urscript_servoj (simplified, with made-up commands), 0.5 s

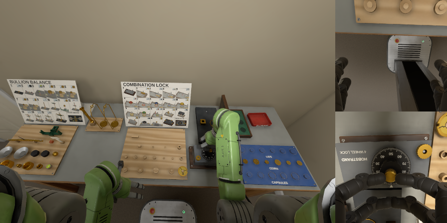R joints 3 -36 70 77 123 144 31, 403 -211 113, 0 0 -100, 1 100 0, 12, tips 20 -14 131, 18 13 131, -18 5 129, -18 -5 129. L joints -6 -48 16 148 111 158 -153, 188 187 121, 0 0 -100, 0 -100 0, 126, tips 18 74 147, 18 -74 147, -18 -74 147, -18 74 147. Torso joints 789. Base. Camera 105 2 798, 61 1 -79, 2 -100 0
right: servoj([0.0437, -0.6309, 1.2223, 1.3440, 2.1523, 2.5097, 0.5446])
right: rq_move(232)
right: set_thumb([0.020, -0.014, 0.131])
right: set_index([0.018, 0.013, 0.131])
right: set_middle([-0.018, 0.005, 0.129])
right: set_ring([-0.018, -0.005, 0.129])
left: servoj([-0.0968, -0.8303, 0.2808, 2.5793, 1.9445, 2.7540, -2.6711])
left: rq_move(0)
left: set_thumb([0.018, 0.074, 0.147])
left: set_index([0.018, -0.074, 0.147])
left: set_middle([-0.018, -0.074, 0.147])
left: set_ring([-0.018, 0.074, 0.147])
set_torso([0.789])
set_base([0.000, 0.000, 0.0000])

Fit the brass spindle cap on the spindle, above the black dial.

right: servoj([0.0417, -0.6148, 1.1860, 1.3503, 2.1733, 2.4821, 0.5678])
right: rq_move(255)
right: set_thumb([0.019, 0.000, 0.122])
right: set_index([0.018, -0.008, 0.117])
right: set_middle([-0.018, -0.012, 0.118])
right: set_ring([-0.018, 0.011, 0.118])
